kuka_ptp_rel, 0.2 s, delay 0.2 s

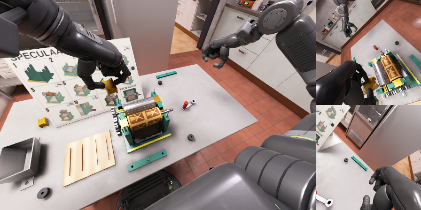R joints 138 90 -102 110 92 -80 12, 431 -436 1010, -1 0 -100, 99 16 -1, 18, tips 17 24 107, 17 69 108, 6 44 74, -10 40 66, -21 39 59. L joints 140 29 -98 109 124 -59 -5, 377 -14 1064, 10 12 -99, -14 98 11, 11, tips 18 -28 107, 18 -64 108, 6 -45 63, -10 -42 56, -22 -42 51. Torso joints 191. Base. Camera 140 -35 1266, 53 -29 -80, -40 -91 6

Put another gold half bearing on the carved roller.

R: PTP_REL {A1 -0.08, A2 -0.01, A3 -0.08, A4 0.06, A5 -0.06, A6 0.10, A7 0.05}
R: GRIP(18.1)
L: PTP_REL {A1 -0.27, A2 -7.79, A3 0.63, A4 -3.94, A5 -0.17, A6 1.38, A7 1.18}
L: GRIP(0.0)
